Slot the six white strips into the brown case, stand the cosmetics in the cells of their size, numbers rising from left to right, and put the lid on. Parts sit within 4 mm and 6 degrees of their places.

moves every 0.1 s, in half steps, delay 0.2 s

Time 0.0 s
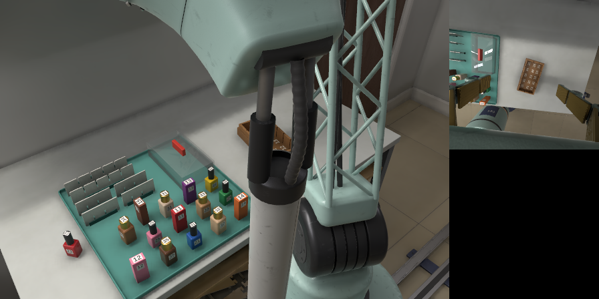C540 R517634502500600500580500560176e537485405

hold
B500498500
B500493500
B500486500
B501478500
B501471500
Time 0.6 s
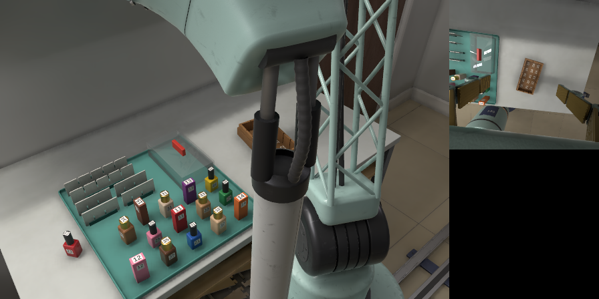C540 R518634502500600500580500560176e538485405

B500464500
B500458500
B501453501
B501449501
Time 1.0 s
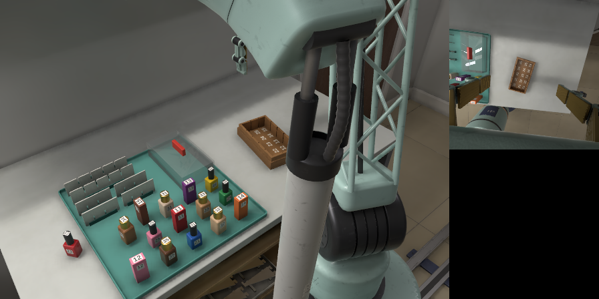C540 R529634511500600500580500560176e547485413

B501444500
B501441500
B501438500
B501435500
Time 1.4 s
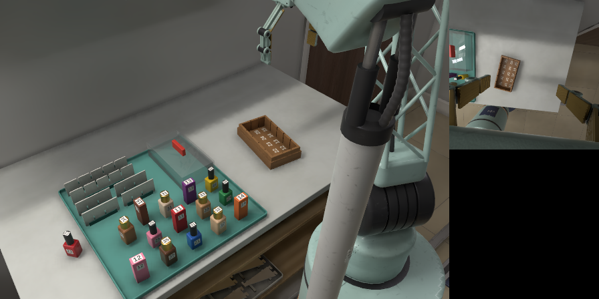C540 R548634526500600500580500560176e565485426

B501434500
B501433501
B501433501
B501434500
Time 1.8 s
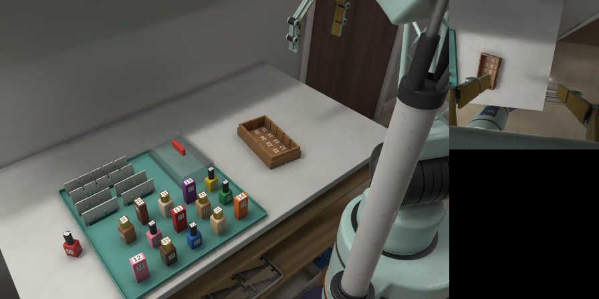C540 R570634543500600500580500560176e587485444

B501437500
B501440500
B501442501
B501446501
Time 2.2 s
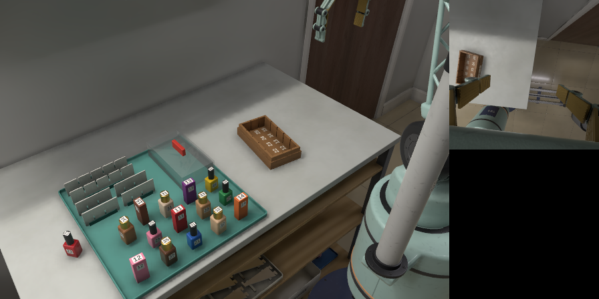C540 R593634560500600500580500560176e610485461

B500450500
B500456500
B501462500
B501468500
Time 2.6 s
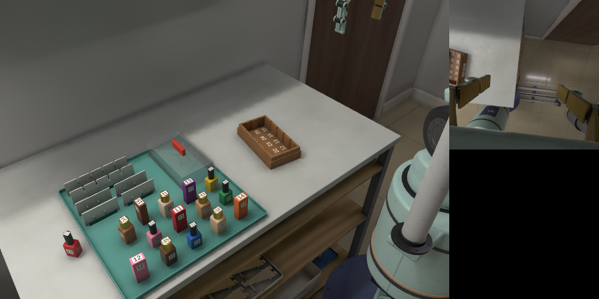C540 R609634573500600500580500560176e630485476

B500474500
B500481500
B500489500
hold
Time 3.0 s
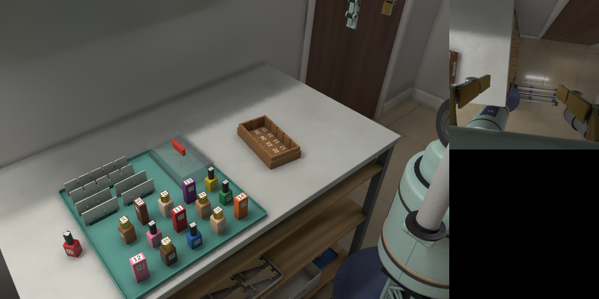C540 R621634582500600500580500560176e641485485

hold
hold
hold
hold
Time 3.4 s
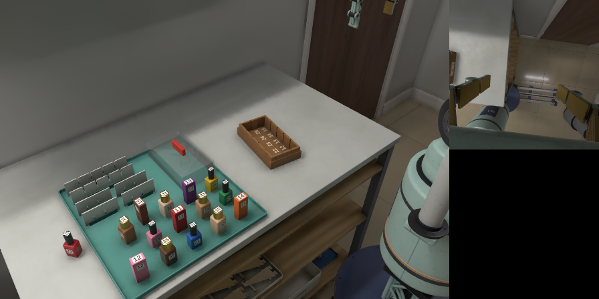C540 R623634584500600500580500560176e643485487

R475504486500506500460
R446508467500512500460
R415510449500516500460
R399512440500520500500
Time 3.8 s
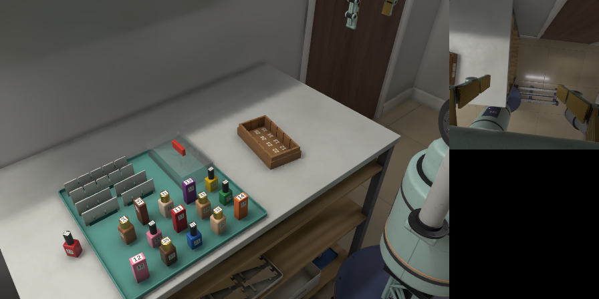C540 R619634581500600500582500557176e643485486

R388514433500522502460
R386514432499522504460
R385516430497522505460
R385516430496522507460
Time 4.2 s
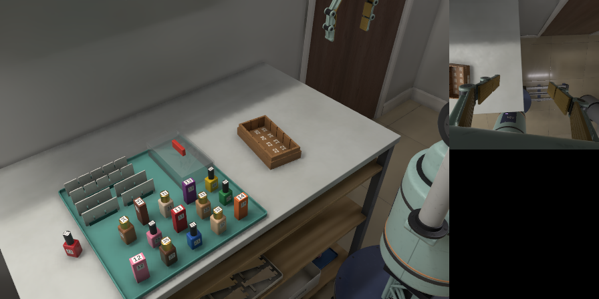C540 R597637568503600502590497543136e637484480

R386516432496522507460
R387516431496524507460
R386516432496524507460
R387514431496522507460
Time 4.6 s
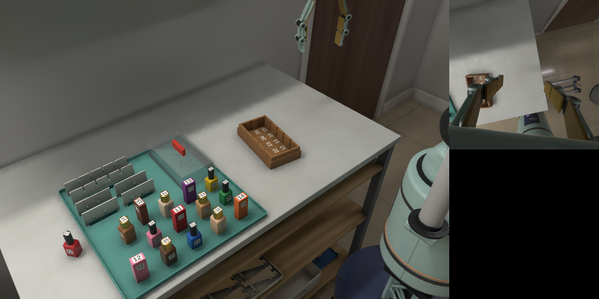C540 R575640554503600502596497529119e629484477

R386516432497522505460
R384516432497522505460
R384516432494522507460
R387516431494524507473
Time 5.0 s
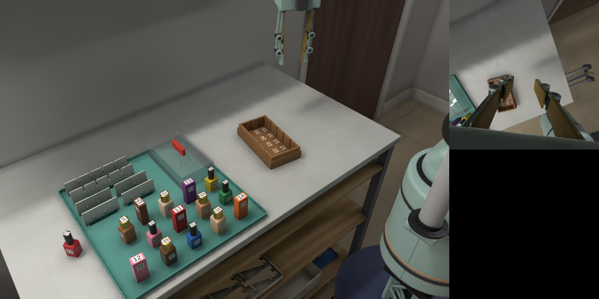C540 R551643539503600502599497511061e618486476

R384516432497524505500
R385516430497522505500
R384516432496522507500
R384516434496524507500
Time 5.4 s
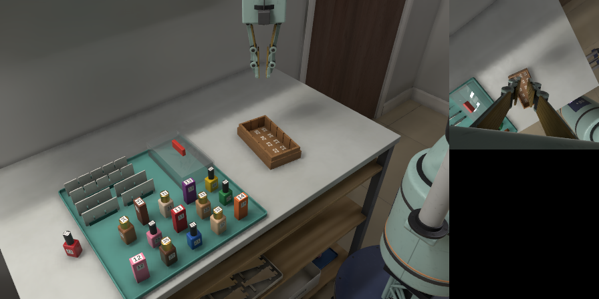C540 R522647522503600502600497491020e603489475

R384516432497524505500
R384516432497524505500
R384516432497524505500
R384516432497522505500
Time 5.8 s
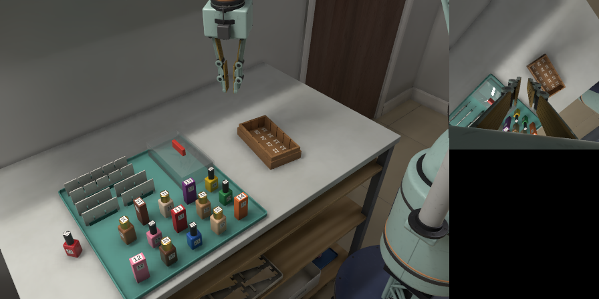C540 R498650507502600501596498473020e587495472

R384518432497522505500
R384516432499524506500
R382516432499524506500
R382516432499522506500
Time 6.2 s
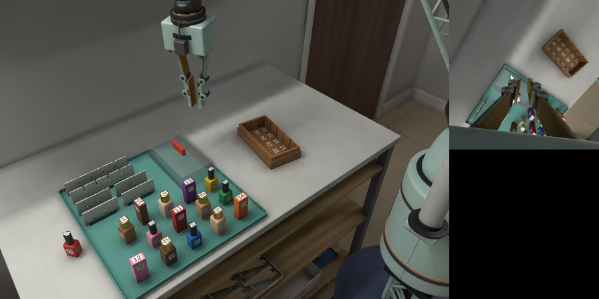C540 R473654492502600501590498457020e569504468

R384518434497522505500
R384518432497524505500
R384518434499524506500
R384520432499522506500
